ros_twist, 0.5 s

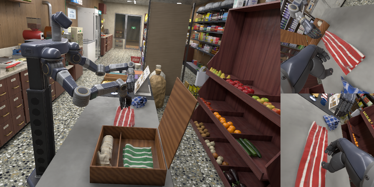R 526 -48 147, -1 0 -100, 31 95 0, 30, tips 15 24 124, 21 69 125, 4 70 125, -12 70 122, -28 71 109. L 566 241 183, 20 -10 -98, 20 98 -5, 31, tips 15 -24 124, 21 -69 126, 4 -69 125, -12 -70 122, -28 -72 109. Base. Camera 584 -1406 745, 4 94 -33, 100 -2 8

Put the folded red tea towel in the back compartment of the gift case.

right_twist: {linear: {x: -0.005, y: 0.011, z: 0.001}, angular: {x: 0.00, y: -0.01, z: 0.09}}
right_gripper: {position: 0.031}
right_thumb: {thumb_x: 0.000, thumb_y: 0.000, thumb_z: 0.000}
right_index: {index_x: 0.000, index_y: 0.000, index_z: 0.000}
right_middle: {middle_x: 0.000, middle_y: 0.000, middle_z: 0.000}
right_ring: {ring_x: 0.000, ring_y: 0.000, ring_z: 0.000}
right_little: {little_x: 0.000, little_y: 0.000, little_z: 0.000}
left_twist: {linear: {x: -0.001, y: 0.002, z: 0.010}, angular: {x: 0.01, y: 0.00, z: 0.05}}
left_gripper: {position: 0.031}
left_thumb: {thumb_x: 0.000, thumb_y: 0.000, thumb_z: 0.000}
left_index: {index_x: 0.000, index_y: 0.000, index_z: 0.000}
left_middle: {middle_x: 0.000, middle_y: 0.000, middle_z: 0.000}
left_ring: {ring_x: 0.000, ring_y: 0.000, ring_z: 0.000}
left_little: {little_x: 0.000, little_y: 0.000, little_z: 0.000}
cmd_vel: {linear: {x: 0.000, y: 0.000}, angular: {z: 0.000}}
